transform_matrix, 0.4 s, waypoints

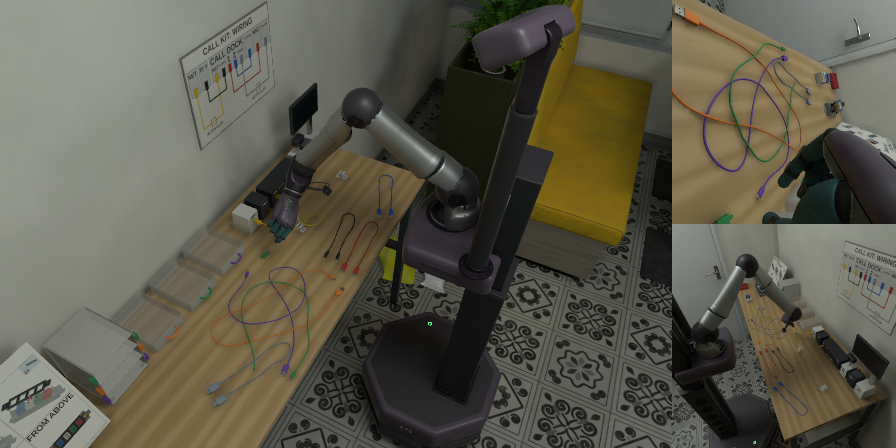R 539 192 935, 43 27 -86, -50 86 2, 14, tips 16 26 124, 15 68 125, 7 43 74, -10 41 66, -21 39 60. Base. Camera -130 1081 2112, 32 -62 -72, -89 -46 0
matrix: -0.752 -0.503 0.426 0.539 -0.426 0.864 0.267 0.192 -0.503 0.019 -0.864 0.935; gripper: 0.014; thumb: 0.016 0.026 0.124; index: 0.015 0.068 0.125; middle: 0.007 0.043 0.074; ring: -0.010 0.041 0.066; little: -0.021 0.039 0.060
base: 0.000 0.000 0.000

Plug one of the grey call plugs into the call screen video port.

matrix: -0.752 -0.503 0.426 0.538 -0.427 0.864 0.265 0.194 -0.502 0.017 -0.865 0.935; thumb: 0.015 0.026 0.124; index: 0.015 0.067 0.125; middle: 0.006 0.043 0.074; little: -0.021 0.039 0.059
base: -0.009 0.110 0.000
